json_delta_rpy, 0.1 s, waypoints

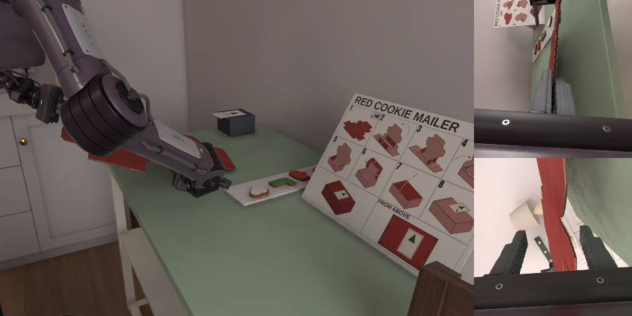R 399 -184 87, 49 86 -13, -39 8 -92, 60. L 318 164 170, 27 -92 -29, -28 21 -94, 3. Base. Camera -273 -909 475, 73 57 -37, 62 -79 0

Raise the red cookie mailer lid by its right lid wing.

{"right": {"position": {"x": 26.9, "y": 0.3, "z": -9.6}, "rotation": {"roll": 11.5, "pitch": -0.6, "yaw": 3.5}}, "left": {"position": {"x": -10.9, "y": 3.7, "z": 49.8}, "rotation": {"roll": -0.3, "pitch": -0.3, "yaw": 5.0}, "grip": 0.00}, "base": {"forward": -0.1, "left": -0.4, "turn_left": 0.0}}
